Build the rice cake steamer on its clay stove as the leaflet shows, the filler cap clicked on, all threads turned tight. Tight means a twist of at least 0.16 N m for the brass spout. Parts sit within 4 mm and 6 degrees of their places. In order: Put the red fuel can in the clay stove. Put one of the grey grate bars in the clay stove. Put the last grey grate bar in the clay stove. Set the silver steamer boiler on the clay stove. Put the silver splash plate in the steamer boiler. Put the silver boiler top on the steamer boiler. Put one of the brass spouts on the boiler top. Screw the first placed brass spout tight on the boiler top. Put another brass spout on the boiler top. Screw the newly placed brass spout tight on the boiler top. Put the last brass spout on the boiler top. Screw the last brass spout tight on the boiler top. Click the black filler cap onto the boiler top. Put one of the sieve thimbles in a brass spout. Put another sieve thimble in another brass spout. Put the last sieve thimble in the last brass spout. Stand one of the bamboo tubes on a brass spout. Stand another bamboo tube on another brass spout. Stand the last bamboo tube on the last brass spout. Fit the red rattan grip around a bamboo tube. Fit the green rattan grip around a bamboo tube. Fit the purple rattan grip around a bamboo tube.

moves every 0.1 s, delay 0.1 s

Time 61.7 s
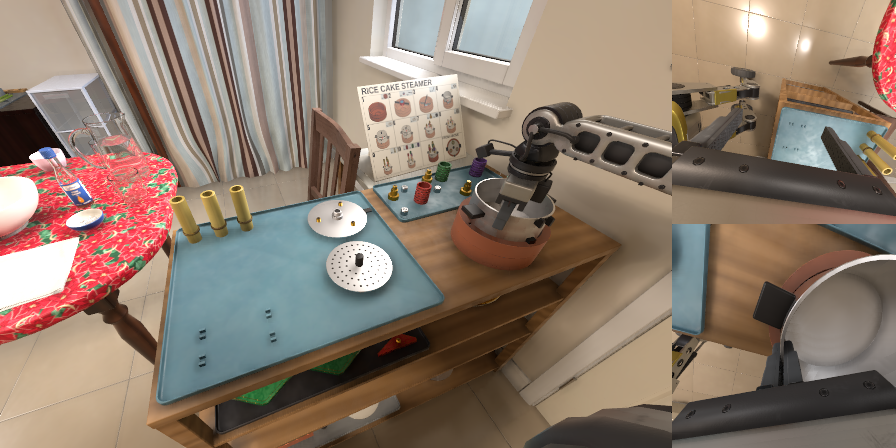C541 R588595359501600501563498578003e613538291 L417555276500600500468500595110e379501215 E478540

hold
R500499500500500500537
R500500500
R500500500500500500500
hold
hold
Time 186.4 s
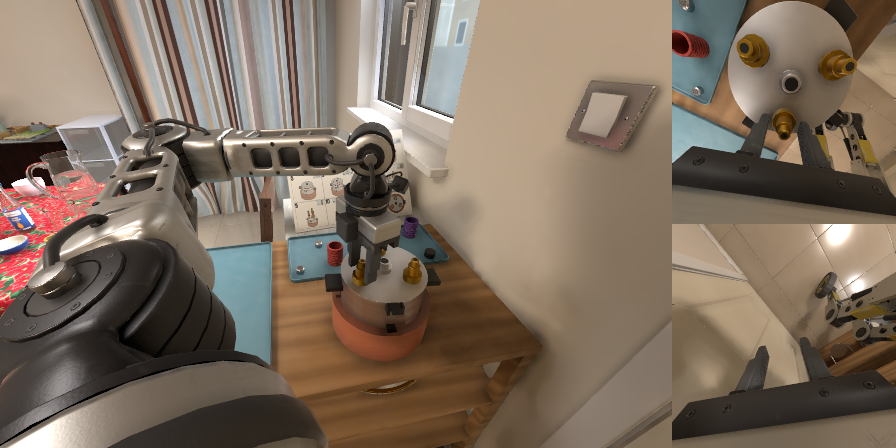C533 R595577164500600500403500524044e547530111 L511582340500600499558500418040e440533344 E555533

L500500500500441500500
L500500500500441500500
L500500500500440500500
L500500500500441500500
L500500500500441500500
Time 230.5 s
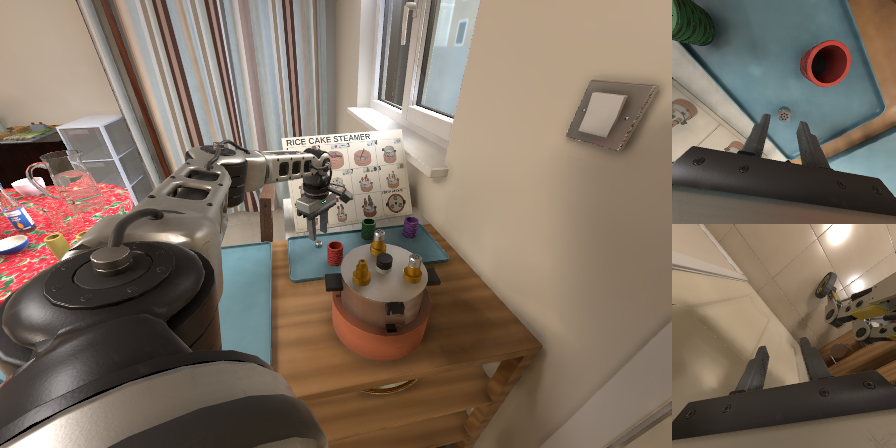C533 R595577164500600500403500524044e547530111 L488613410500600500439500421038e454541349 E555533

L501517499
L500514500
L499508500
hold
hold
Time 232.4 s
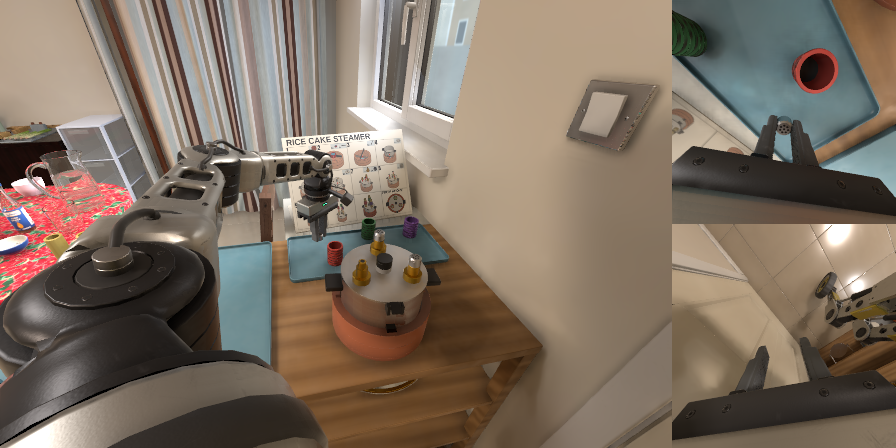C533 R595577164500600500403500524044e547530111 L489610406500600500434500425020e452540348 E555533

L516468455499508500500
L517468453499508500500
L516469453499509500500
L516469453499509500500
L517469453499509500500
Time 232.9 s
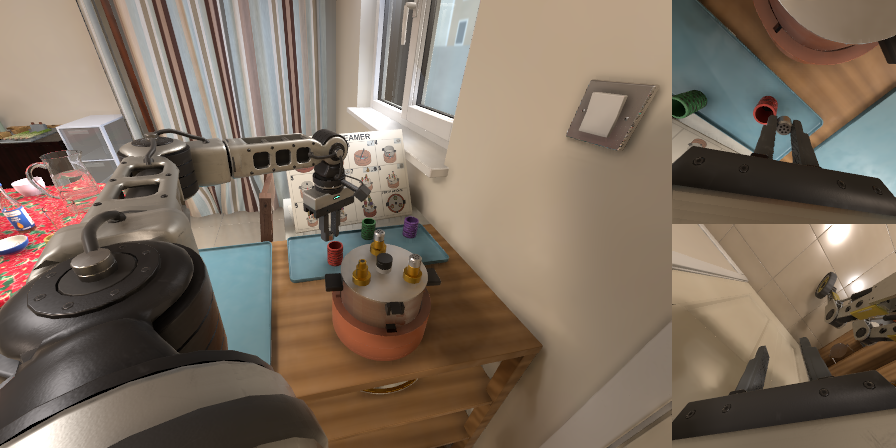C533 R595577164500600500403500524044e547530111 L498593382500600501423500436020e437536343 E555533

L517469452499509501500
L517469452499510501500
L517469452498510500500
L517469453498509500500
L517474453499510500500e513493505
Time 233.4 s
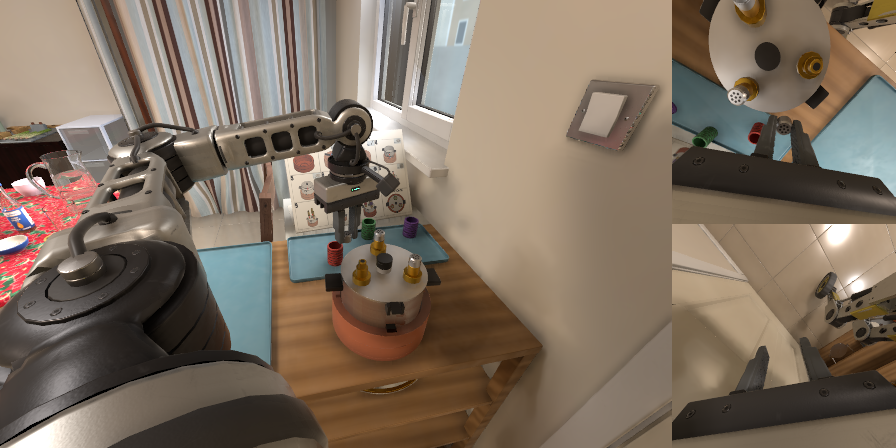C533 R595577164500600500403500524044e547530111 L507574354500600500412500452020e437534343 E555533

L516481455499510500500e515492506
L512495466499507500500e512495505
L507508481499504500500
L503510492
hold
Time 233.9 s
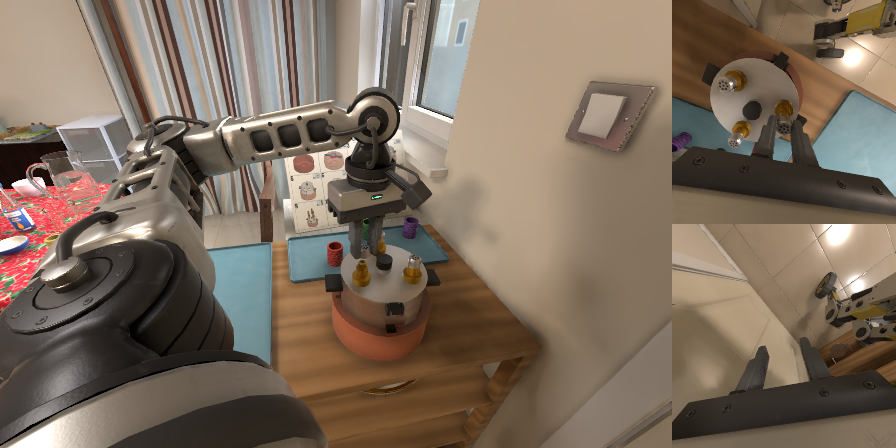C533 R595577164500600500403500524044e547530111 L512572339500600500408500462020e442532345 E555533

hold
hold
L500501501
L499502502500500501500
L499504503
L499505502
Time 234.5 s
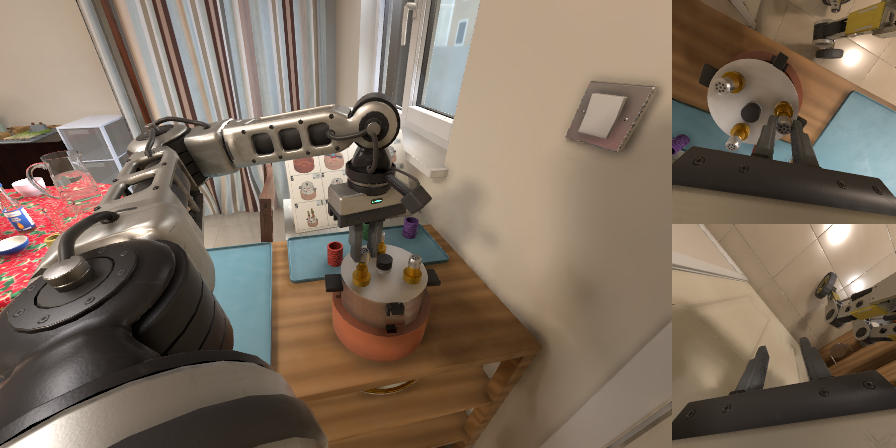C533 R595577164500600500403500524044e547530111 L512573340499600500408499462020e442533345 E555533

L499505501
L499505500
L500506500
L500506500
L500505500
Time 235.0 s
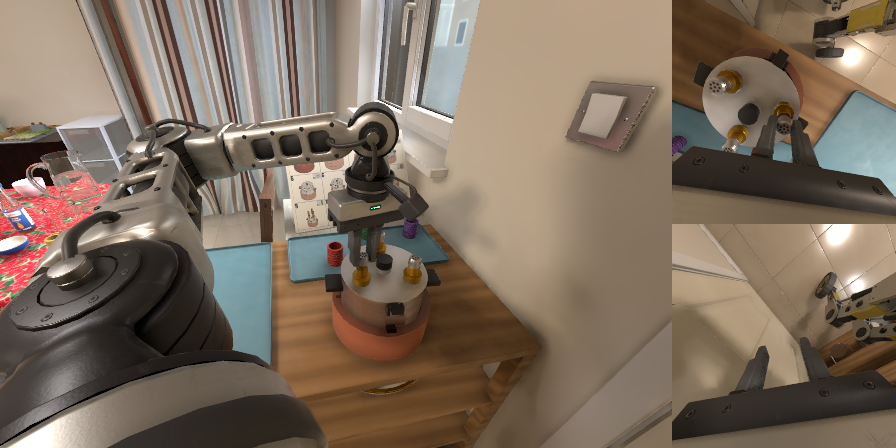C533 R595577164500600500403500524044e547530111 L511576340499600500408499462020e441533345 E555533

L500505500
L500505500
L500505500
L500504500
L500503500
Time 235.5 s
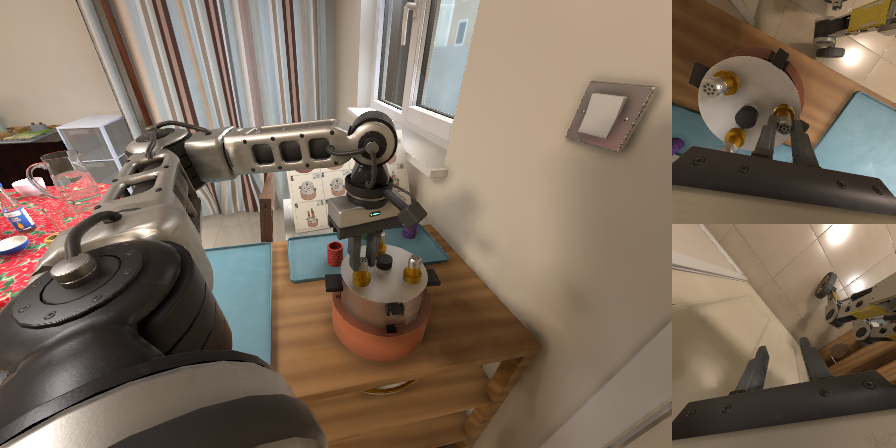C533 R595577164500600500403500524044e547530111 L511579340499600500408499462020e441534345 E555533

hold
hold
L500500500500500500500
hold
hold
hold
L500500500500500500528
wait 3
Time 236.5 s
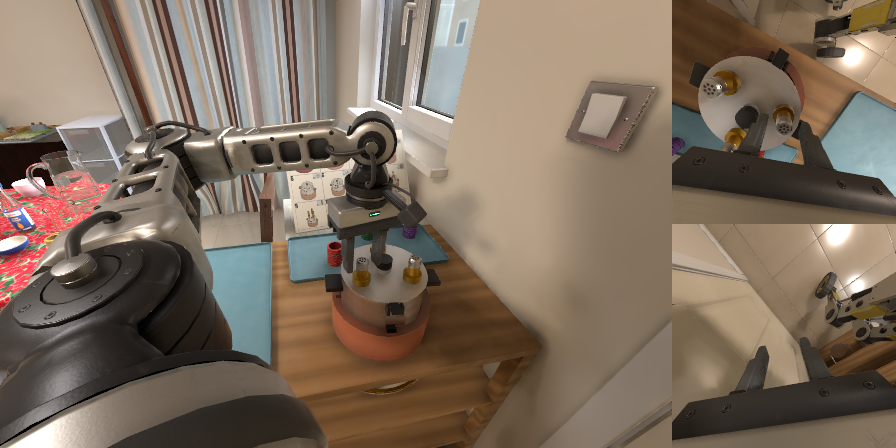C533 R595577164500600500403500524044e547530111 L511579340499600500408499462048e440534344 E555533

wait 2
L500497500
L500485500500502500500
L495477502499507500500
L479482506498516500500
L462491511497522499500
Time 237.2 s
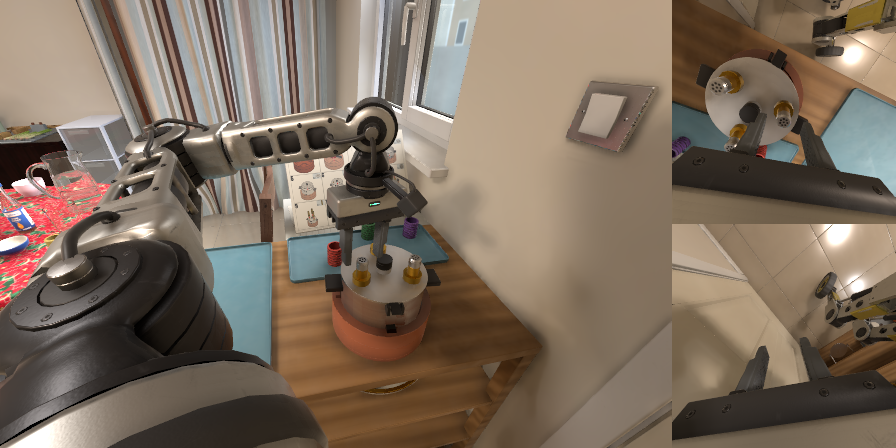C533 R595577164500600500403500524044e547530111 L511573340499600499406499466048e440533344 E555533

L449497514497521499500
L443499516497519500500
L441501517497520501500
L441502517497523501500
Re500501500 L441502516497524501500e469496466
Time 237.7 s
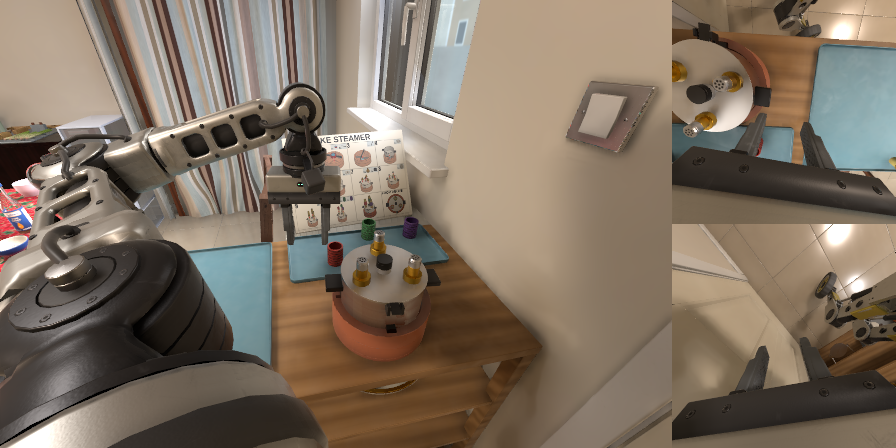C533 R595577164500600500403500524044e547530111 L481571349499600494400499507048e415537327 E555533

L441501516497524501500e474483465
L440501517497524501500e478472466
L441501517497524502500e485469471
L441501518497524502500e491468476
L441501518497524502500e495472480
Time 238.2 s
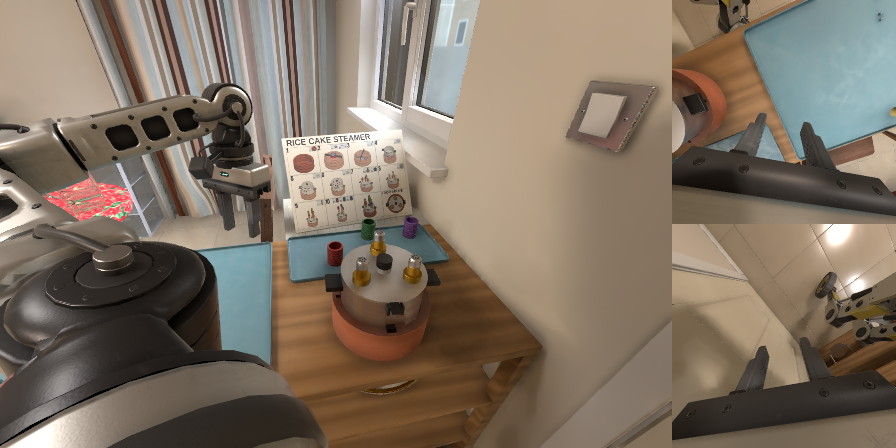C533 R595577164500600500403500524044e547530111 L453572357494599489411500545048e405527312 E555533

L440500518498524502500e497478484
L440501517498525503500
L440501518498525503500
L440502518498524503500
L440502518498524503500
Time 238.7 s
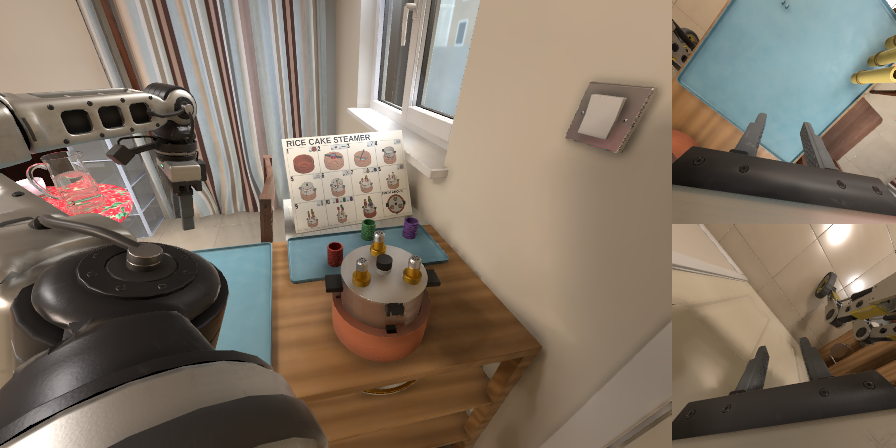C533 R595578164500600500403500524044e547530111 L420572367485598489439500579048e404517305 E555533

L440502518498524504500
L441502519499524504500e501507506
L441502520499524504500
L441504520499524503500
L443508519500524504500
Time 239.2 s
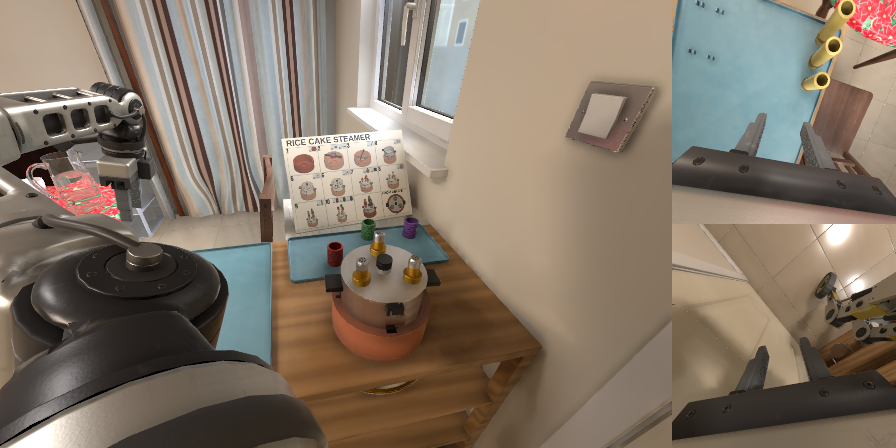C533 R595577164500600500403500524044e547530111 L388573377476597495478500598048e404519308 E555533

L450517517500523504500
L460525514500519503500
L477526510500511502500
L491522506
L499512503
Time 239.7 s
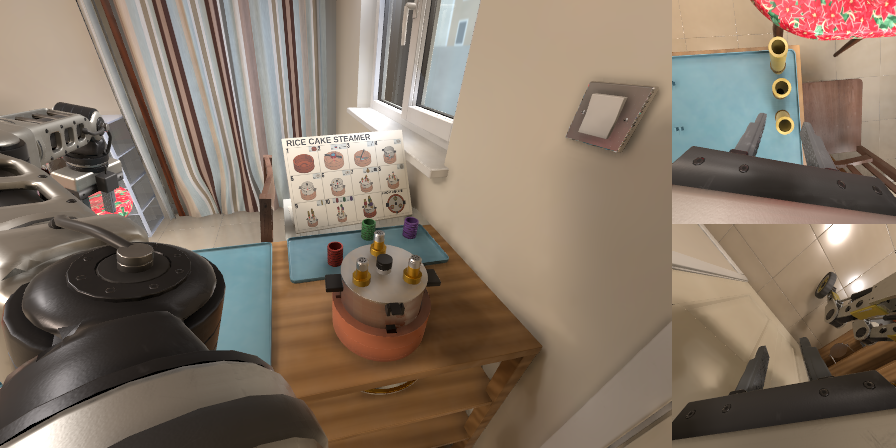C533 R595577164500600500403500524044e547530111 L364583385471596503513501599048e408527316 E555533

L502504502501500500500
hold
L501501500
hold
L501503500
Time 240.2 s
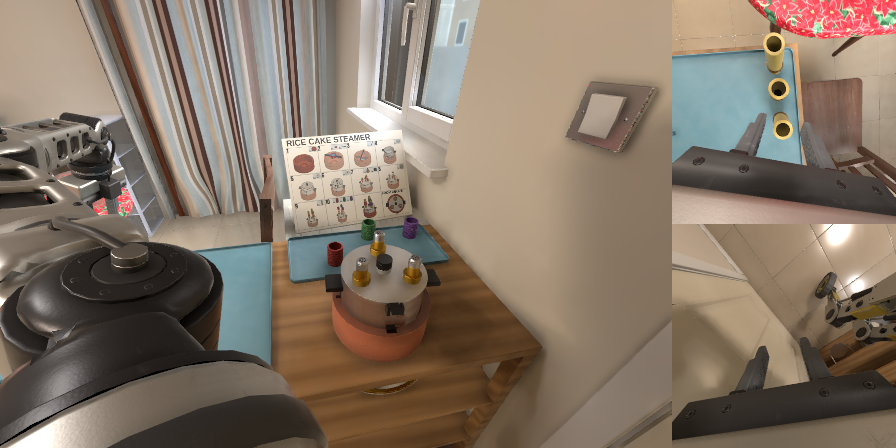C533 R595577164500600500403500524044e547530111 L364585385471595504513500599048e408527316 E555533

L505511502
L507519503499500499500
L505523502
L501524500500500500500
L500524500e500512500
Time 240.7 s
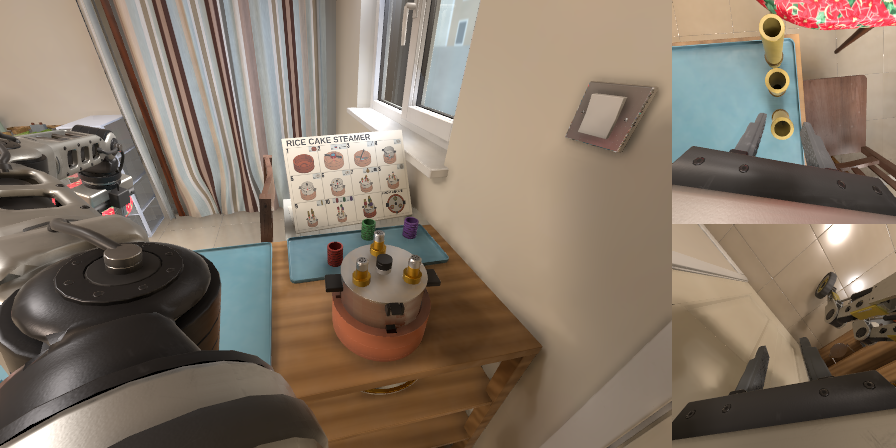C533 R595577164500600500403500524044e547530111 L366593386471596503513501599048e408530317 E555533

L500524500
L500522500
L500517500
L500508500
hold
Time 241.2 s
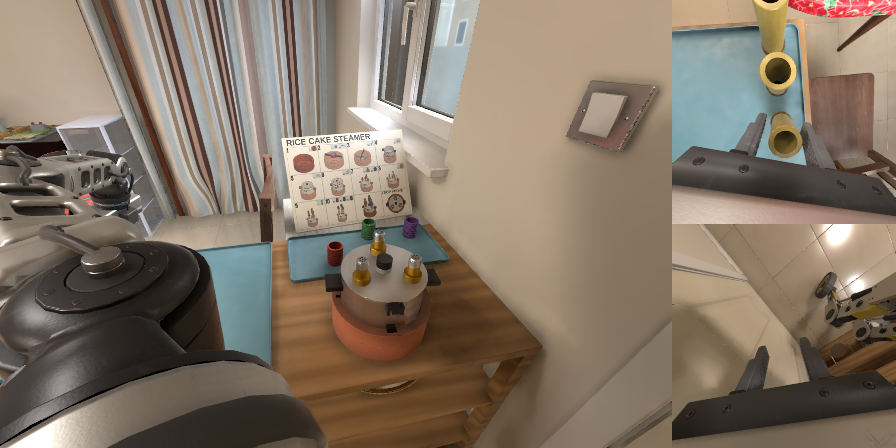C533 R595577164500600500403500524044e547530111 L366603386471596503513500599048e409535319 E555533

hold
L500500500500500500460
L500500500500500500460
L500500500500500500490
L500500500500500500490
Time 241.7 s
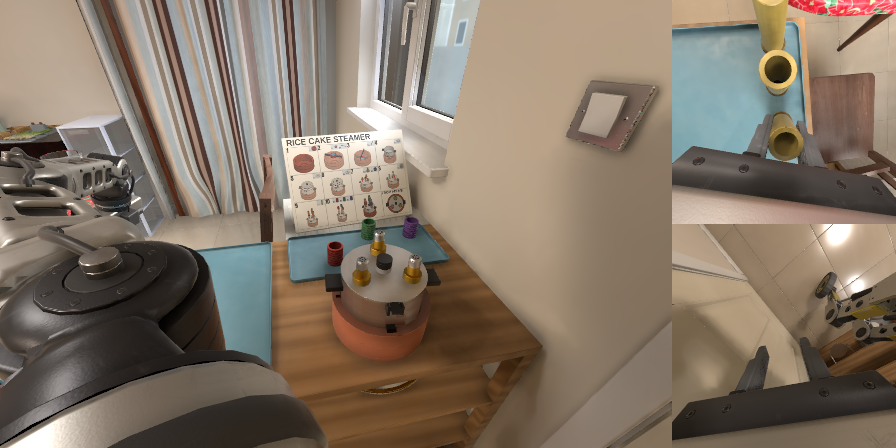C533 R595577164500600500403500524044e547530111 L366604386471596504513500599031e409535319 E555533

L500500500500500500490
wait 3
L500496500
L500484500
L504474499500498500500
L516471496500490500500
L530474494500484500500e495483490
L546478491500484500500e493485487
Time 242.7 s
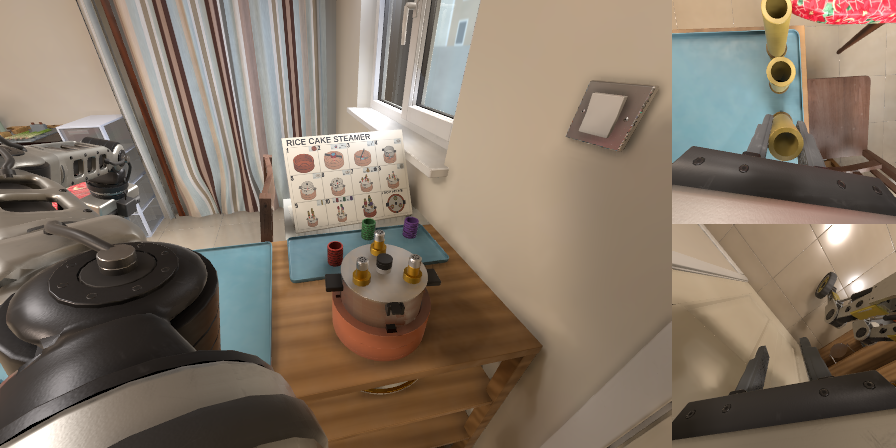C533 R595577164500600500403500524044e547530111 L369594385471596502507500600031e408530317 E555533

L556482489500486500500
L560484488499486500500
L561485488499484499500
L562485488500483499500
L562485488500482499500e504500507
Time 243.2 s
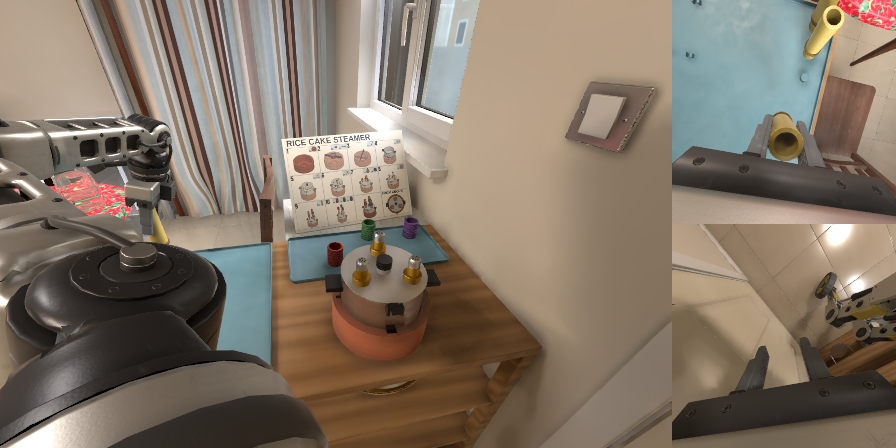C533 R595578164500600500403500524044e547530111 L397584379471595494479500598031e406522312 E555533

L562485488500482499500
L562485489500482499500e510496515
L562484489499482500500e515485517
L562485488499483499500e519479519
L562485488499483499500e522478519
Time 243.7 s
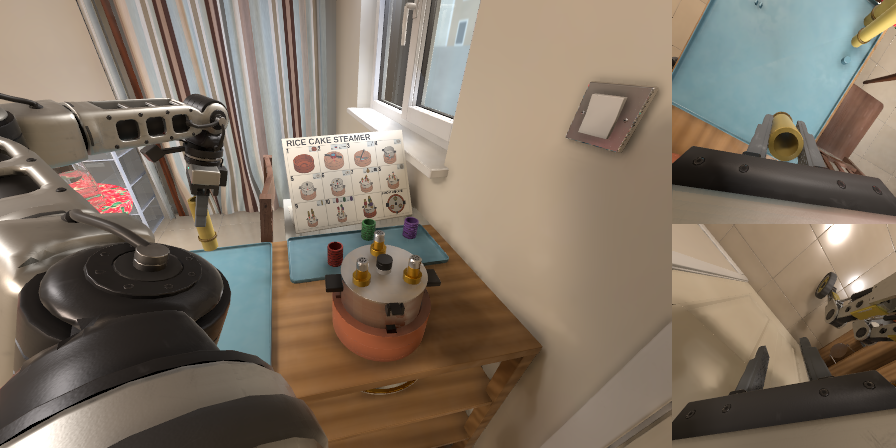C533 R595577164500600500403500524044e547530111 L430575373474596486448499586031e410519317 E555533

L562485489500482499500e524481520
L563485489500482499500e526483520
L563485489500482499500e527486520
L562486489500483499500e526498522
L560486489500483498500e524507523
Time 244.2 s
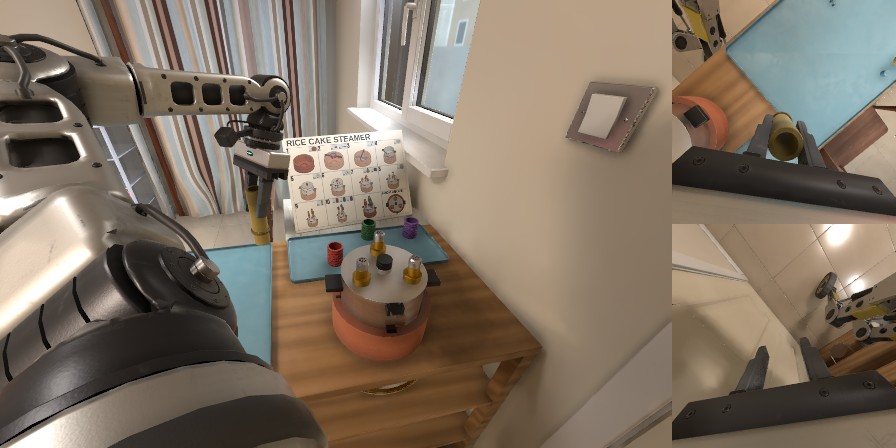C533 R595578164500600500403500524044e547531111 L466566366480595478422498563031e426509330 E555533

L556486490499484498500e526503520
L553486491499484499500e532481512
L556486491500484499500e539466505
L561485491501483498500e544466503
L562486490500484498500
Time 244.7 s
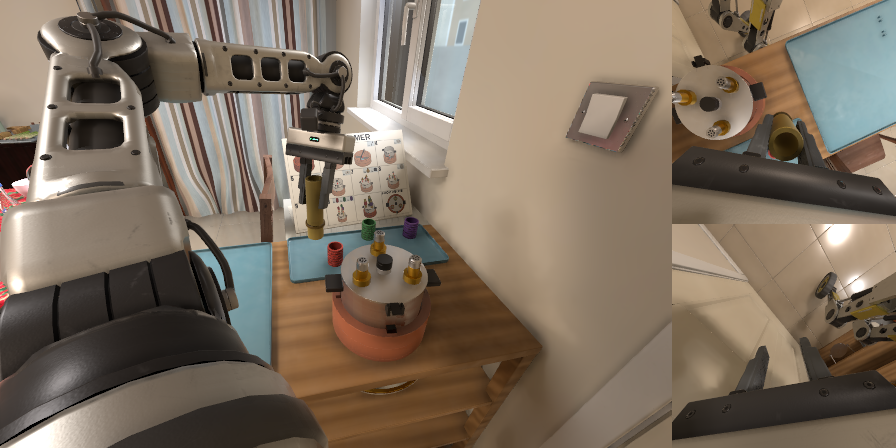C533 R595577164500600500403500524044e547530111 L493559360486595473409498540031e440502336 E555533

L561487491500485499500
L550492493500487499500e536490502
L535499495500489498500
L518502499500492498500
L507500500
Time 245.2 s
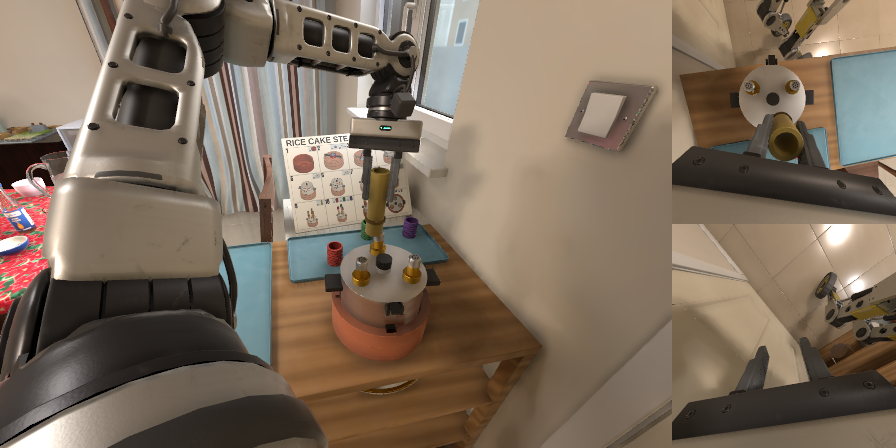C533 R595577164500600500403500524044e547530111 L521555355494595471401499515031e461493337 E555533

hold
hold
L500500501
hold
L500500501
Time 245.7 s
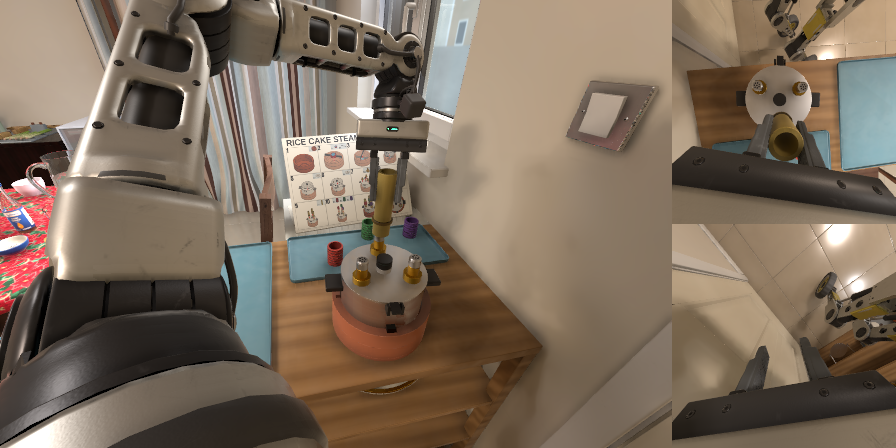C533 R595577164500600500403500524044e547530111 L522555355496596471401500513031e462493337 E555533

L500500503
L500500505
L500500506
L500501506
L500501506
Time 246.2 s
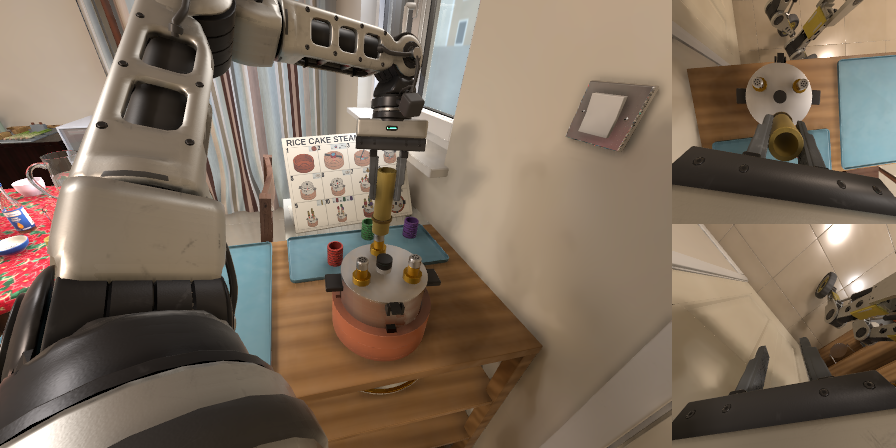C533 R595577164500600500403500524044e547530111 L522555357496595471401500513031e463494337 E555533

L500502505
L500504502
L500505501
L500506500
L500506500
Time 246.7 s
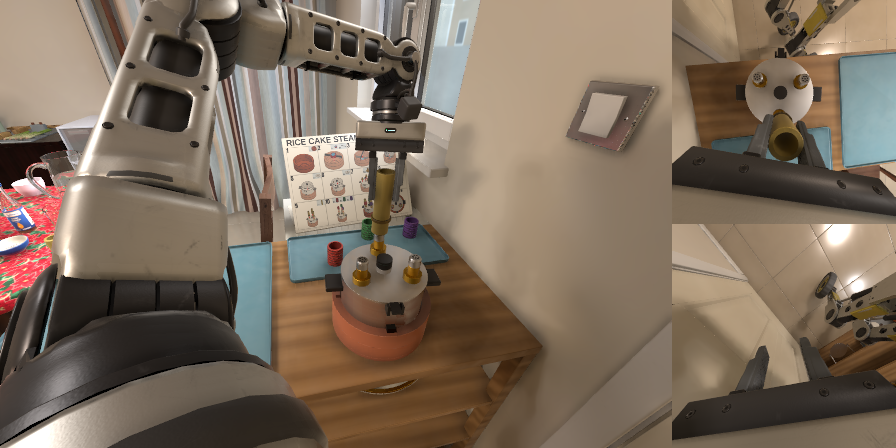C533 R595577164500600500403500524044e547530111 L522557359496596471401500513031e463494338 E555533

L500506500
L500505500
L500505500
L500505500
L500506500
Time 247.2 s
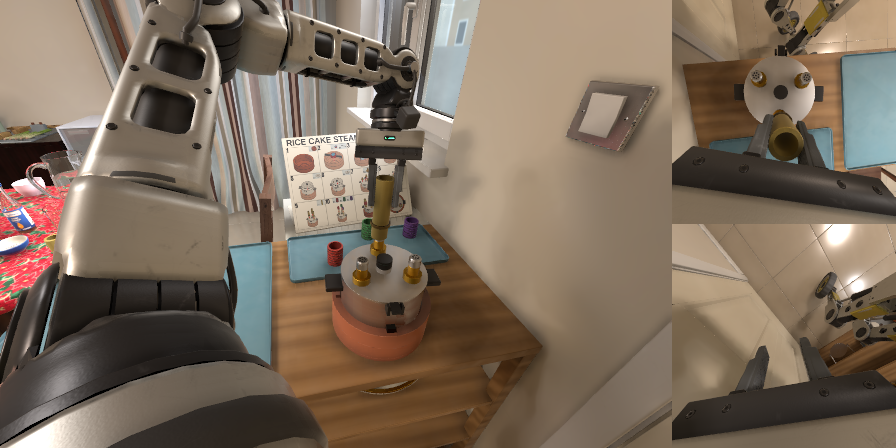C533 R595577164500600500403500524044e547530111 L522560359496596471401500513031e463495338 E555533

L500506500
L500506500
L500500500
hold
hold
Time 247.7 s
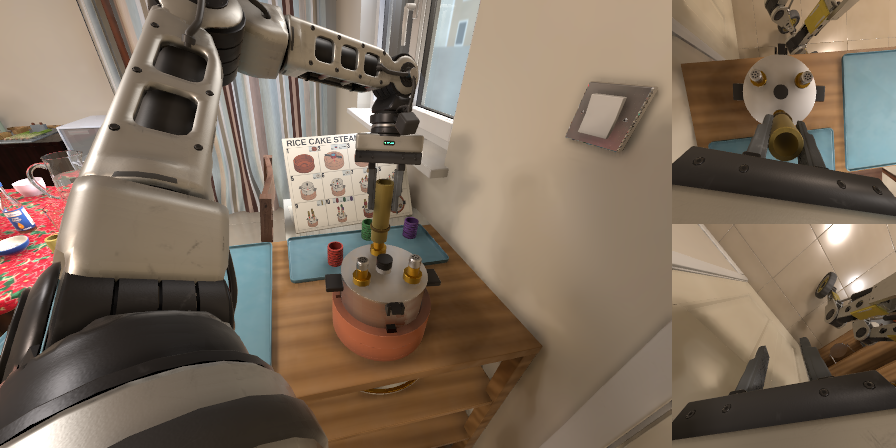C533 R595577164500600500403500524044e547530111 L522561359496596471401500513031e464496339 E555533

hold
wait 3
L500499500500500499500
L500499499
hold
L501501500
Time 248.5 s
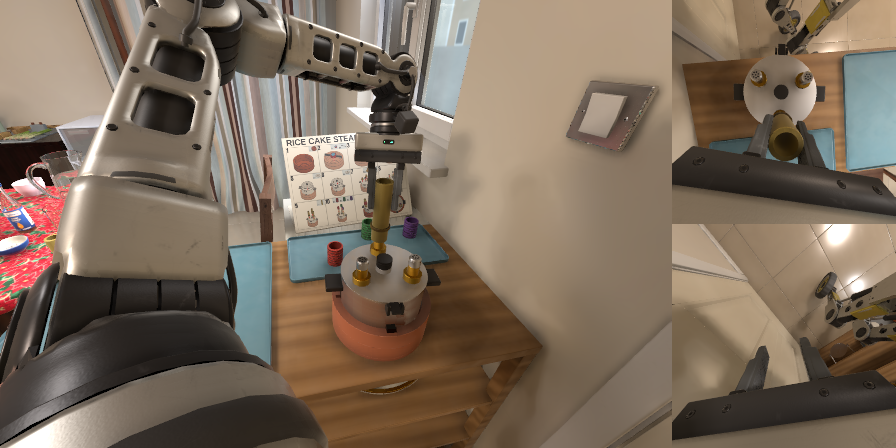C533 R595577164500600500403500524044e547530111 L522561359497596471401501513031e463496338 E555533

L501503500
L500504500
L499505500
L500505500
L500505500
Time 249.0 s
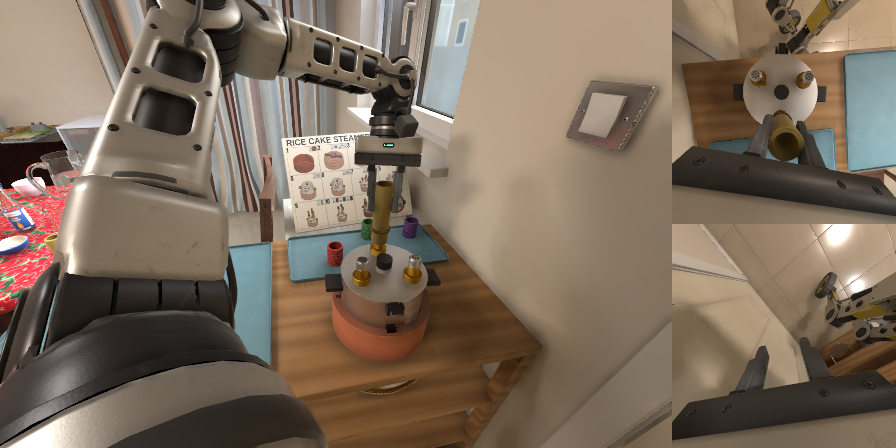C533 R595577164500600500403500524044e547530111 L522563359497596471401501513031e463496339 E555533

L500505500
L500505500
L500505500
L500505500
L500505500
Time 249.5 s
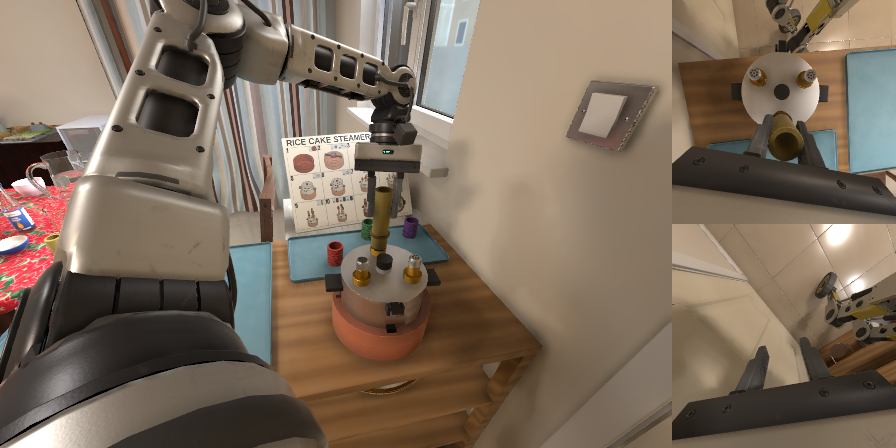C533 R595577164500600500403500524044e547530111 L522566359497596471401501513031e463497339 E555533

hold
L500500500
hold
hold
hold
hold
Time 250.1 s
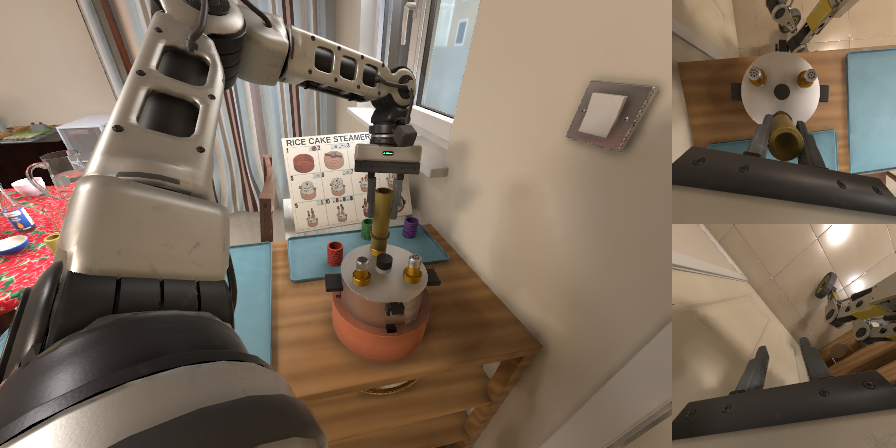C533 R595577164500600500403500524044e547530111 L522566359497596471401501513031e463497339 E555533

hold
L500500500500500500517
hold
hold
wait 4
L500491500
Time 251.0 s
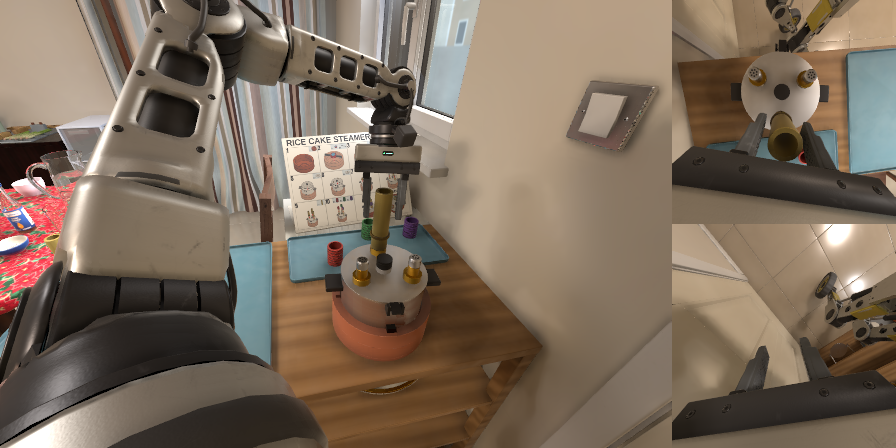C533 R595577164500600500403500524044e547530111 L522566359497596471401501513048e463497339 E555533

L500478500
L500467500
L500463500500501500500
L491464501500508500500
L478468502499517500500
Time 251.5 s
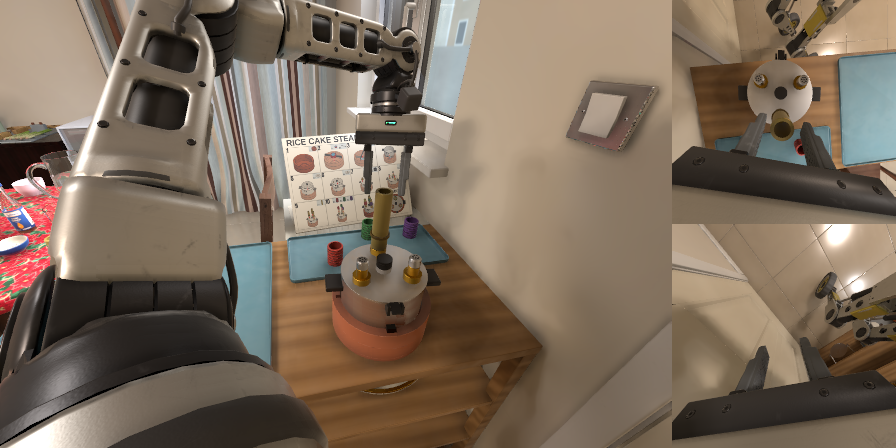C533 R595577164500600500403500524044e547530111 L521551359496596471401501515048e463493337 E555533

L460482504498519501500
L445499506499517501500
L438511507499516501500
L437515508499516501500e459511492
L437516508499516502500e467498483
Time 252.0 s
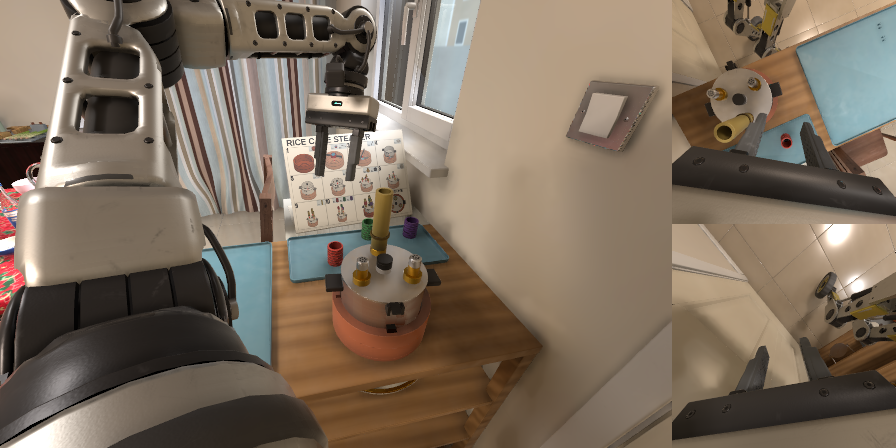C533 R595577164500600500403500524044e547530111 L496548362487595472411501546048e447496335 E555533

L436516507499517502500e471492478
L436516507499518502500e471497480
L436516508499518501500e475496479
L436516509499517501500e478497479
L435516508500517502500
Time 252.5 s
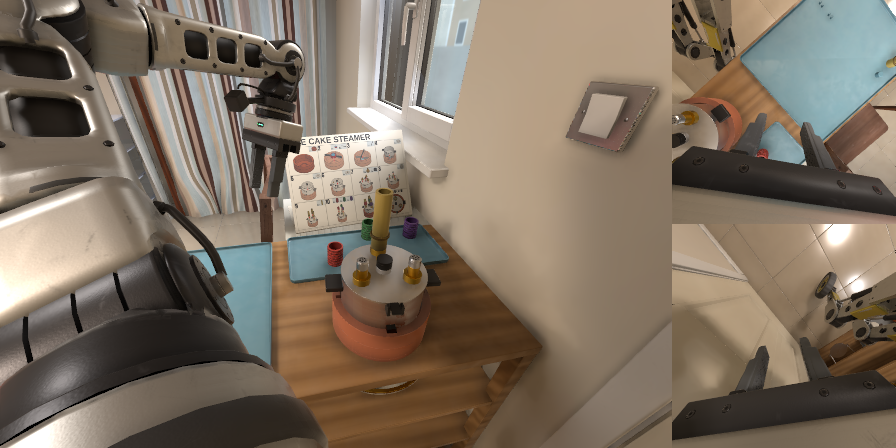C533 R595577164500600500403500524044e547530111 L462556366477594476430501571048e431495325 E555533

L436516508500517502500
L436516509500517502500
L436516509500518502500
L436515509500518502500
L436515509500517502500
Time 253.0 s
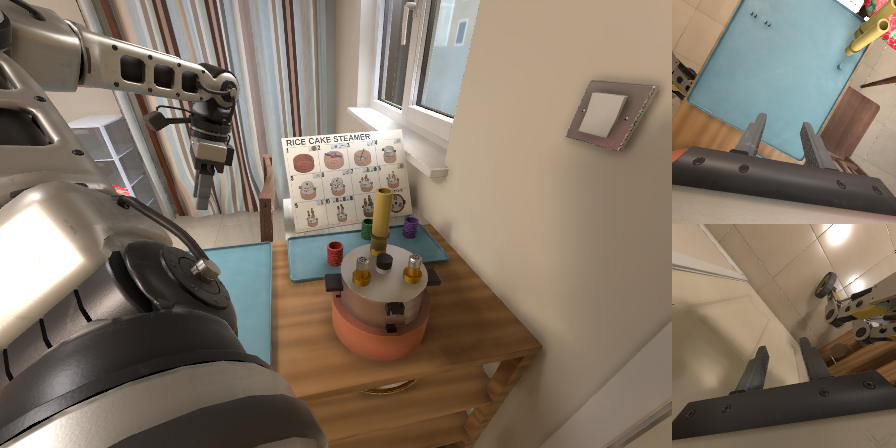C533 R595577164500600500403500524044e547530111 L425565372468594485459501591048e418498314 E555533

L436516509500517502500
L435516509500518502500
L436515509500518502500
L436515509501517502500
L436515510501517502500
